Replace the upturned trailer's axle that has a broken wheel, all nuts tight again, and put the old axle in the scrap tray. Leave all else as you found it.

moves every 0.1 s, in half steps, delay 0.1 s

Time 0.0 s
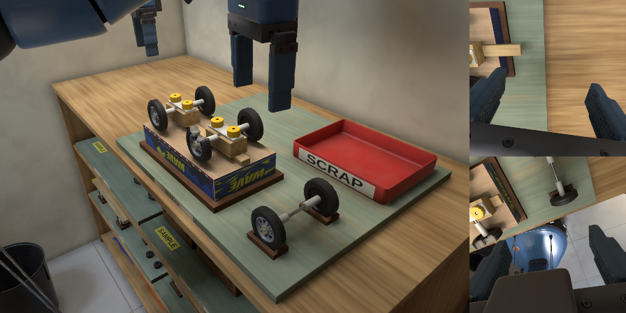C531 R507545368500600500541500409094e437509336 L444555476500600500458500591094e379517434

hold
B502498503
B508494510
B515489519
B521484526
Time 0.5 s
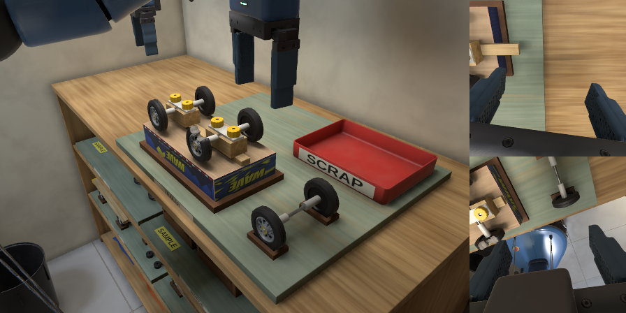C531 R509544372501600500544500410094e442509338 L444555478500600500456500590094e381517434

B526481531
B528479533
B527480533
B523483529
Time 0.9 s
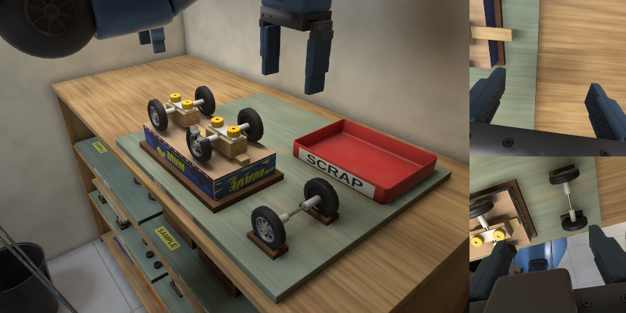C531 R523545385500600500553500415094e457509344 L447555484500600500447500585094e387517434

B517488522
B510493513
hold
hold
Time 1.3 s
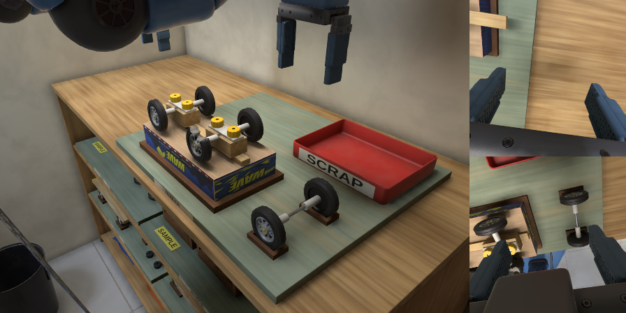C531 R527545392500600500557500418094e464509348 L447555487500600500443500582094e390517435

hold
hold
hold
hold
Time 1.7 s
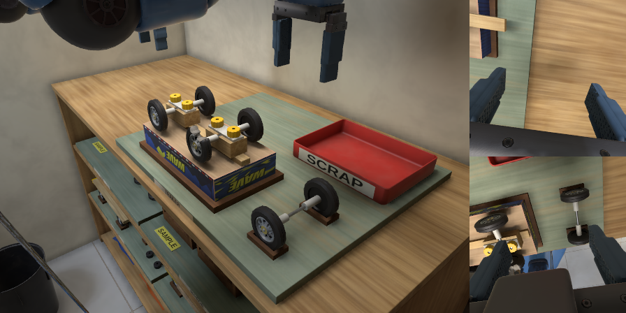C531 R526544391500600500557500418094e464509348 L446555487500600500443500582094e389517435

hold
hold
hold
R503504479 L511500476
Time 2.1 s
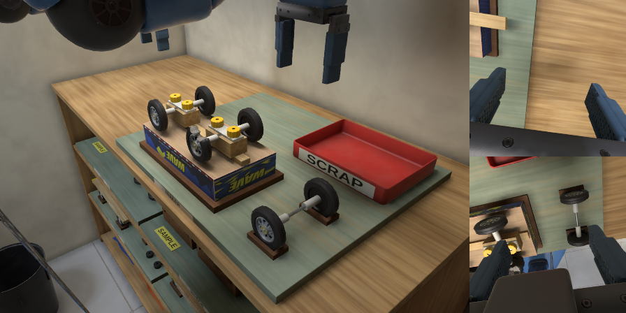C531 R527545392500600500557500418094e464509348 L447555487500600500443500582094e390517435

R512514459500498500500 L527502451500500500495
R519522438 L541504429
R525526426500498500500 L551504418500498500492
R525528421500498500500 L553504412
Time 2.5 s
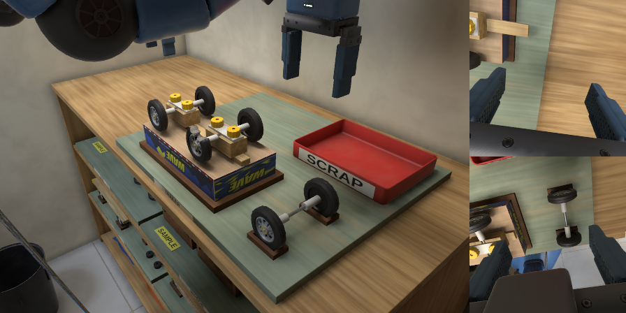C531 R530549379500600500558500418094e463512342 L455556473500600500443500582094e392518429

R525526421500496500500 L552506411500498500489
R521524426 L549506412
R519522434500498500500 L549506412498498499497
R514516449 L551506413
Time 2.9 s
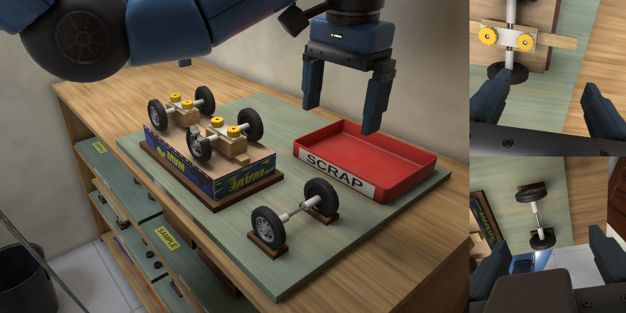C531 R536555363500600500560500420094e463514335 L467558453500600500442500581080e396518422

R511512467 L551506413501500498497
R505506485 L553504412501500498500
L552506411498498499497
L551506413
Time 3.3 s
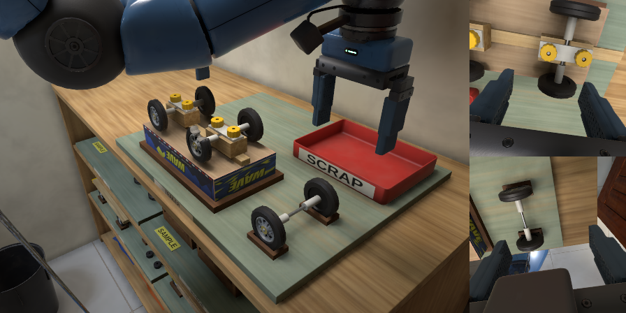C531 R537556359500600500560500420094e464514333 L478559434500600500441500581074e402515416

L550504415500498500497
L549504417
L547504422
R501500498 L535504439
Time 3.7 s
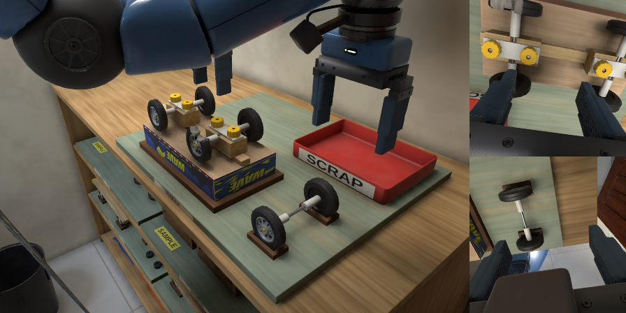C531 R537556359500600500560500420094e463514333 L489560416500600501440499580071e410511410

L523502460
L511500481
L503498495498500499500
hold
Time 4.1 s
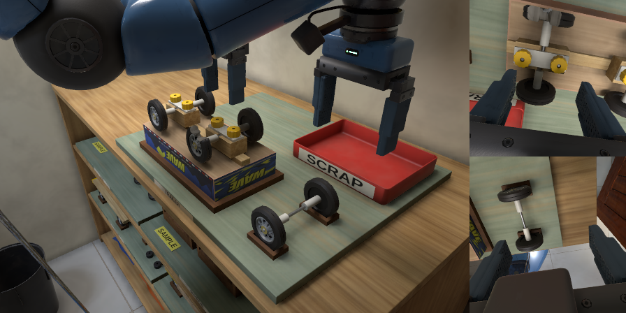C531 R537556359500600500560500420094e464514333 L493561410500600500440500580071e413509408

hold
L497510503500526500492
L494520504500554500480
L491526505500576500500
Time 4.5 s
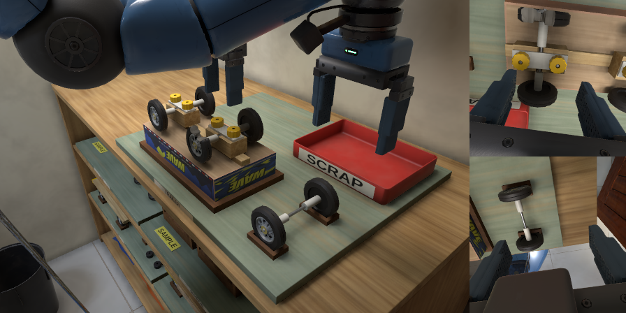C531 R537556359500600500560500420094e464514333 L492563411500600500457500590063e412509408

L489530506500592500478
L489532506500596500500
L489532506500592500495
L491528505500570500500
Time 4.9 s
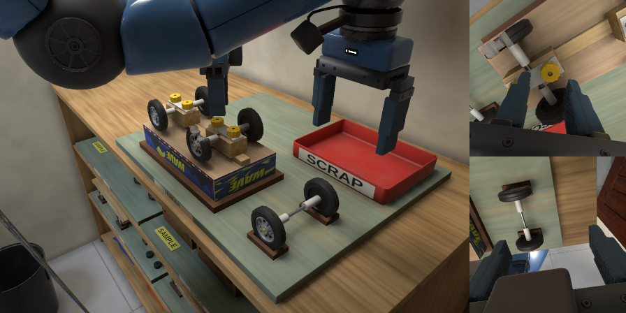C531 R537556359500600500560500420094e464514333 L490570412500600500526500597036e410511408

L495524502500546500500
L497524501500524500500
L500524500
L500516500
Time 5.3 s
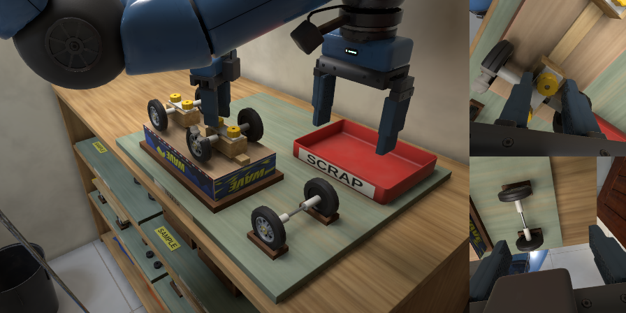C531 R537556359500600500560500420094e464514333 L489576412500600500546500589036e409511409

L500504500501500498478
L498500499
hold
hold
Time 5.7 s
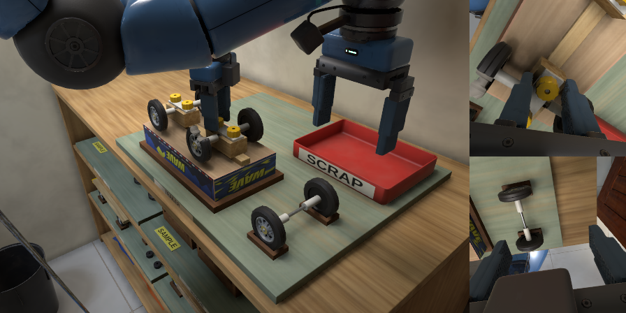C531 R537556359500600500560500420094e464514333 L489576412500600500546500589033e409512408

hold
hold
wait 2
L500500500500458500500
L500500500500416500500
